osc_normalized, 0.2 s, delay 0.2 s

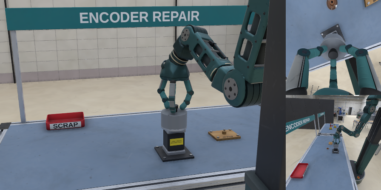R 452 147 170, 1 0 -100, -75 -67 -1, 39, tips 0 -28 152, 24 14 152, -24 14 152. Base. Camera -553 331 476, 96 -8 -25, -8 -100 -1

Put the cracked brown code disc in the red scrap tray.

[0.002, 0.001, 0.039, 0.000, 0.000, 0.000, 0.41, 0.000, 0.000, 0.000, 0.000, 0.000, 0.000, 0.000, 0.000, 0.000, 0.000, 0.000, 0.000]
